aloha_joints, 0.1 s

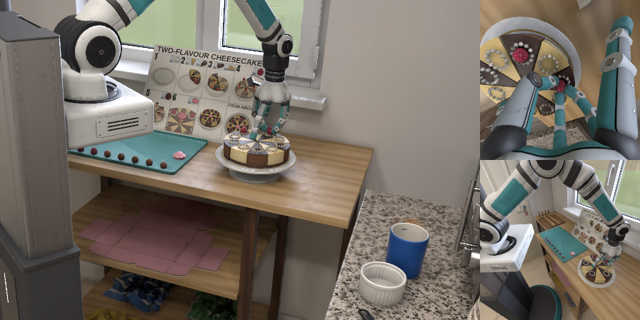R joints -4 46 91 0 42 54, 644 38 126, 0 0 -100, 64 -77 0, 16, tips 0 -16 146, 104 -33 137, 10 13 146, -9 13 146, -101 -33 138. Torso joints 849. Base. Camera -438 -1146 727, 58 71 -41, 79 -61 6
[-0.065, 0.804, 1.597, -0.002, 0.736, 0.942, 0.10, 0.000, -0.016, 0.146, 0.104, -0.033, 0.137, 0.010, 0.013, 0.146, -0.009, 0.013, 0.146, -0.101, -0.033, 0.138, 0.849, 0.000, 0.000, 0.000]

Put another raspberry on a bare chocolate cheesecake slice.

[-0.065, 0.807, 1.595, -0.002, 0.735, 0.942, 0.09, 0.000, -0.016, 0.146, 0.105, -0.033, 0.137, 0.010, 0.012, 0.146, -0.009, 0.012, 0.146, -0.101, -0.033, 0.138, 0.849, 0.000, 0.000, 0.000]
